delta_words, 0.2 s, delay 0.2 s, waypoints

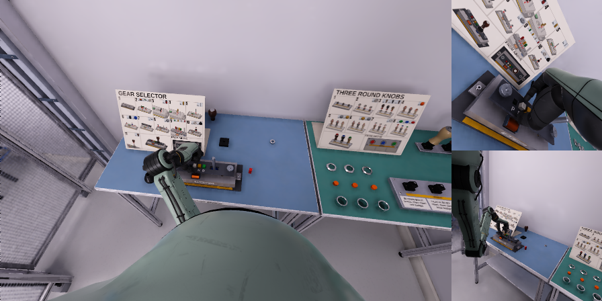R -139 707 430, 29 96 1, 17 -7 98, 19, tips 20 28 148, 20 80 150, 8 53 87, -13 48 79. Base. Camera 1647, 0 81 58, 100 0 0

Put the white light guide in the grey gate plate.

R up 9 tipaway 0 close 5t500504500i500500500m500500501r500500500 B500500500
